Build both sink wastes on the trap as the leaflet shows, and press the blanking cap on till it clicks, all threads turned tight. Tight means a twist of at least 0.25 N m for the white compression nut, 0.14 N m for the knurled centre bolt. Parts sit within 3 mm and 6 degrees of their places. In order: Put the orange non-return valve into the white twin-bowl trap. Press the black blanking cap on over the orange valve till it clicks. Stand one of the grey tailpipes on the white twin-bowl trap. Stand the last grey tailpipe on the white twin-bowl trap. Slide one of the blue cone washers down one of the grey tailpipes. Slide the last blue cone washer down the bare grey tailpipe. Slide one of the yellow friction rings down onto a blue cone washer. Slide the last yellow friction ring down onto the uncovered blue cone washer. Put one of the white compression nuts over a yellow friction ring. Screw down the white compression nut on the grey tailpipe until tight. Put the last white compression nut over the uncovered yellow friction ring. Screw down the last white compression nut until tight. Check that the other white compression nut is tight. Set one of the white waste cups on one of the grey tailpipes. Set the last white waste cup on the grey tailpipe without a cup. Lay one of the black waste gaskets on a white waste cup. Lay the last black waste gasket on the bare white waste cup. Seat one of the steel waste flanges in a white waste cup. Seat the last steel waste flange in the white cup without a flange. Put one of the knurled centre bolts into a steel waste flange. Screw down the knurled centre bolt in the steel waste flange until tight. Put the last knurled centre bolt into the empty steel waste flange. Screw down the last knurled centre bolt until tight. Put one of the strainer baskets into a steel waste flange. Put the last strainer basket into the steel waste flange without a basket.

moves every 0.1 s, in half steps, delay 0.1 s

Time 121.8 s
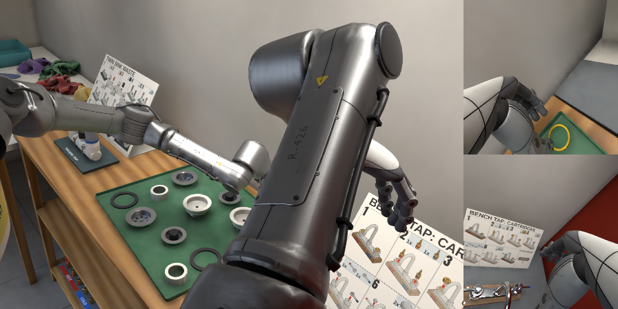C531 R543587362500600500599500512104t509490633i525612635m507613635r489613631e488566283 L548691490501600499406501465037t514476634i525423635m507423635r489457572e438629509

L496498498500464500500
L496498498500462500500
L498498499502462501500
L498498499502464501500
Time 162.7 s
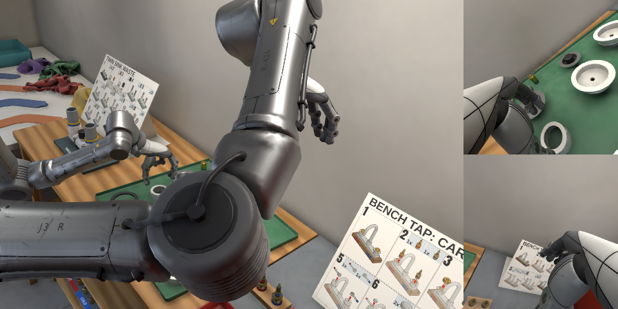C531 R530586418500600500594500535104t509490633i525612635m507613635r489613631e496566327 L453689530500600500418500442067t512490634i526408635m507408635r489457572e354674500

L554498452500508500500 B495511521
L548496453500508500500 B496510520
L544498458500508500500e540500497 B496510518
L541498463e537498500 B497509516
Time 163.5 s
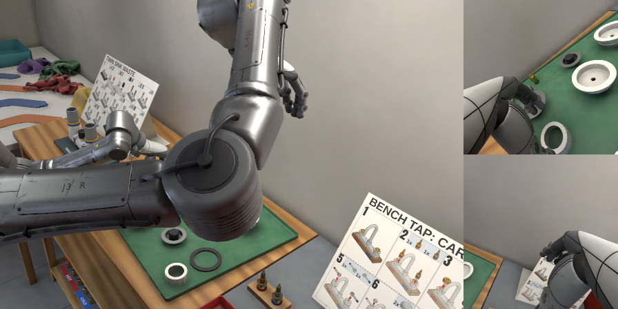C531 R521587441500600500590500544104t509490633i525612635m507613635r489613631e496566347 L453689530500600500418500442067t512490634i526408635m507408635r489457572e353676503

L511498488500502500500 B499503505
hold
L499498497
hold
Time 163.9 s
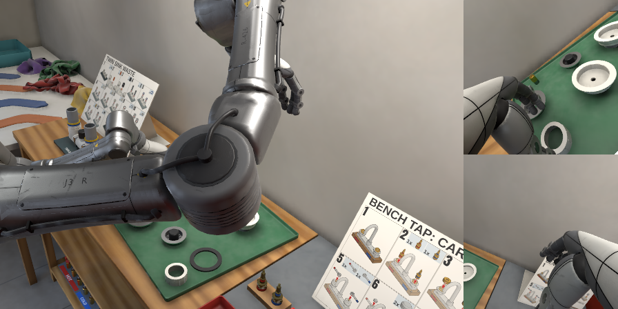C531 R520587444500600500589500545104t509490633i525612635m507613635r489613631e496566350 L453689530500600499418500442067t512490634i526408635m507408635r489457572e353676503

hold
hold
hold
L496510503
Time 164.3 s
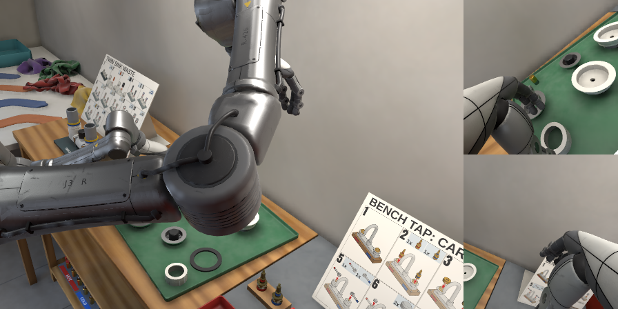C531 R520587444500600500589500545104t509490633i525612635m507613635r489613631e496566350 L453689530500600500418500442067t512490634i526408635m507408635r489457572e353676503

L494522506
L493532505
L494538503
L497538501
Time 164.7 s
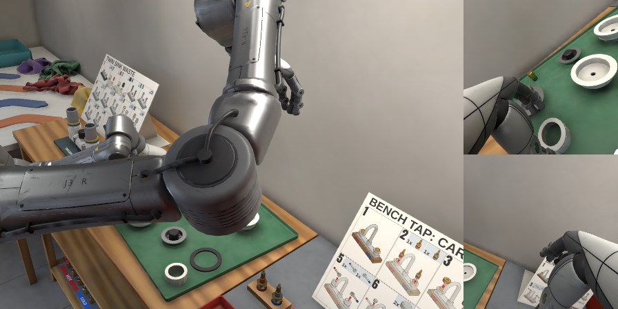C531 R520587444500600500589500545104t509490633i525612635m507613635r489613631e496566350 L452694531500600499418500442067t512490634i526408635m507408635r489457572e351676502

L498534499
L498526499
L498516499
hold
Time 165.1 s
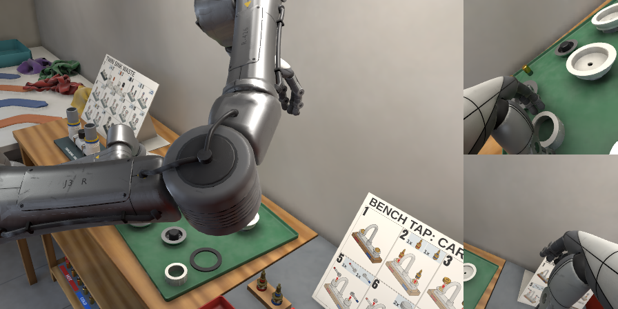C531 R520587444500600500589500545104t509490633i525612635m507613635r489613631e496566350 L452701531500600499418500442067t512490634i526408635m507408635r489457572e349677500

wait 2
Lt501496500i500504500m500503500
Lt501495500i500506500m500505500
Lt501495500m500505500
Lt501496500i500505500m500505500
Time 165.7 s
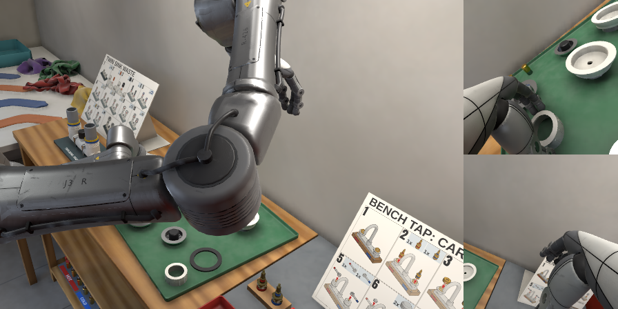C531 R520587444500600500589500545104t509490633i525612635m507613635r489613631e496566350 L452702531500600500418500442061t512488634i526411635m507410635r489457572e349677500

Lt501496500i500505500m500505500
Lt501496500i500505500m500505500
Lt500501500i500501500m500505500
Lt500498500m500501500
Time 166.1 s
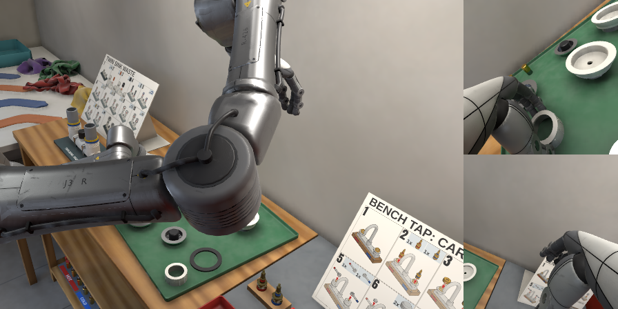C531 R520587444500600500589500545104t509490633i525612635m507613635r489613631e496566350 L452702531500600500418500442052t513484634i526416635m507416635r489457572e349677500

Lt501491499i499503500m500502499r500500498
Lt501485498i499506499m500504498r500500497
Lt501485498i499507499m500506498r500500497
Lt501485498i499509499m500508498r500500497
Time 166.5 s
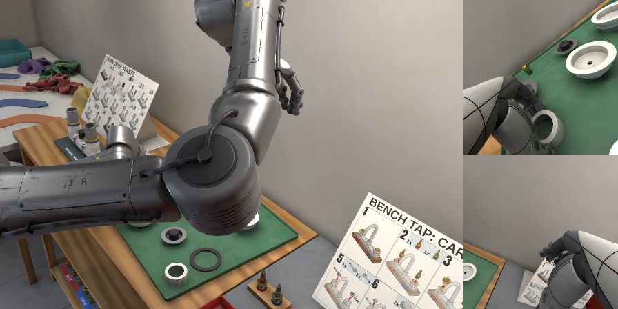C531 R520587444500600500589500545104t509490633i525612635m507613635r489613631e496566350 L452702531500600500418500442050t513483634i525417635m507417635r489456569e349677500

Lt501486498r500500497
Lt501485498r500500497
Lt501485498r500500497
Lt501485498i500508499r500499497
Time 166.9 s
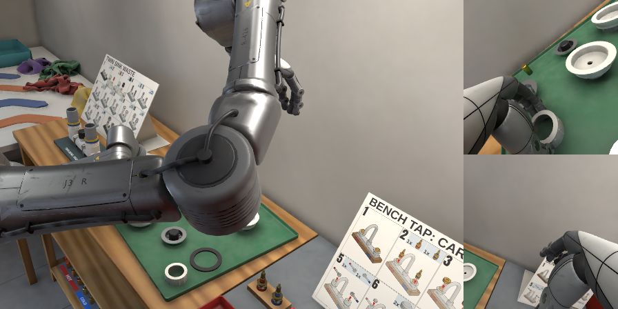C531 R520587444500600500589500545104t509490633i525612635m507613635r489613631e496566350 L452702531500600500418500442049t513483634i525417635m507417635r489456566e349677500

Lt501485498r500499497
L497498501t501485498r500499497
Lt500485498m499507499
Lt501485498r500499498
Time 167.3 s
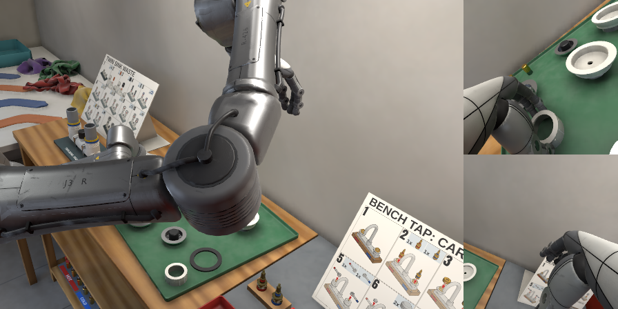C531 R520587444500600500589500545104t509490633i525612635m507613635r489613631e496566350 L452702531500600499418500442049t513483634i526417635m507417635r489455562e349677500

Lt501485498
Lt501485498r499498499
L498496499t500485498
L498486499t500485498
L498472499502500501500t500485498
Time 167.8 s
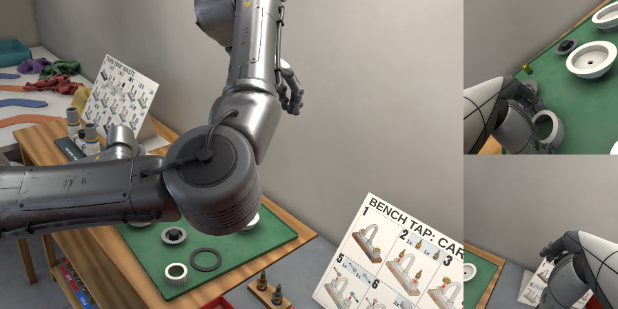C531 R520587444500600500589500545104t509490633i525612635m507613635r489613631e496566350 L452702531500600499418500442049t513483634i526417635m506418635r489453560e349677500

L495454504t500485498
L493438512500498500500t500485498
L486424529500496500500t500485498
L479416543500494500500t500485498
